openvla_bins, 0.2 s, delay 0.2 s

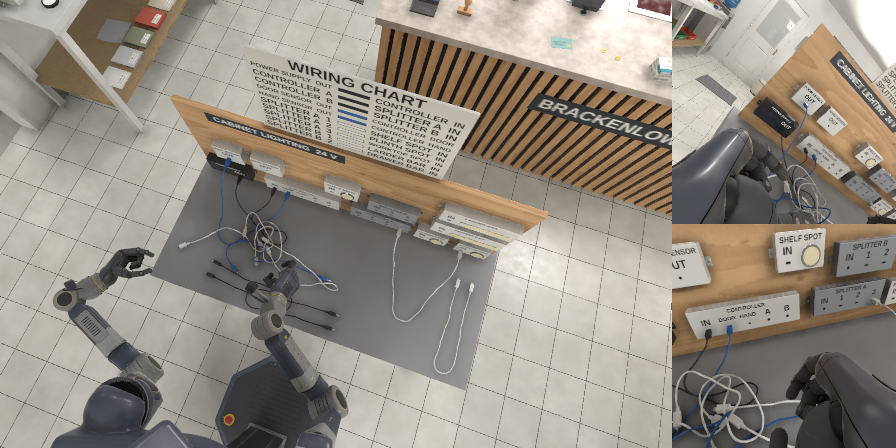R -189 144 1305, -41 -23 88, 78 -60 20, 18, tips 17 24 106, 17 71 108, 7 43 75, -10 40 66, -21 39 59. L -569 118 1246, 99 3 14, 1 95 -31, 19, tips 15 -23 124, 15 -71 126, 7 -44 74, -10 -40 66, -21 -39 60. Base. Camera 1402, 0 -31 -95

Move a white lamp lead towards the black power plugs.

128 128 128 128 128 128 50 128 128 128 128 128 128 128 128 128 128 128 128 128 128 128 128 128 128 128 128 128 50 128 128 128 128 128 128 128 128 128 128 128 128 128 128 128 125 155 128
